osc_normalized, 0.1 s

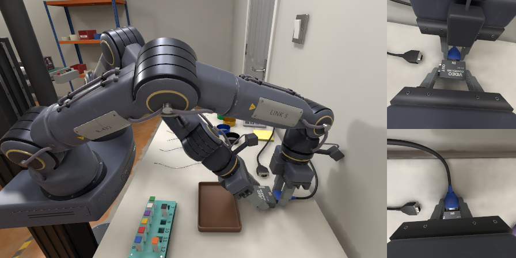R 614 -237 17, -11 1 -99, -8 -100 0, 33. L 559 -229 18, 67 -5 -74, -7 -100 0, 66. Base. Camera 373 -613 426, 5 88 -47, 100 -7 -3

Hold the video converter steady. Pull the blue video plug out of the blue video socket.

[0.015, 0.000, 0.000, 0.000, 0.000, 0.000, 1.00, 0.000, 0.000, 0.000, 0.000, 0.000, 0.000, -0.02, 0.000, 0.000, 0.000]
